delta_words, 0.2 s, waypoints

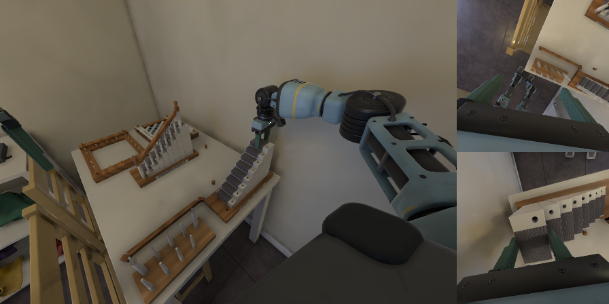R 152 394 573, 3 100 -2, -70 1 -72, 55. L -320 158 126, 0 100 0, 54 0 84, 110. Base. Head -29 38. Camera 609, 0 62 79, 100 0 0

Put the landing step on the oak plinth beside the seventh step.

R down 1 near 1 tipaway 0 open 11 L right 0 B500500500
